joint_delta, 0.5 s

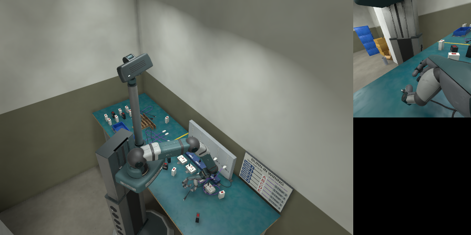R joints -49 84 72 84 -117, 300 216 72, 4 -77 -64, -100 -5 1, 16, tips 17 25 106, 17 69 108, 6 43 74. Torso joints 819. Base. Camera 717 -720 1617, -37 67 -65, 87 49 1

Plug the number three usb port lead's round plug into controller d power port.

R501566430500499499t500500501i500500500m500500501 B500500500
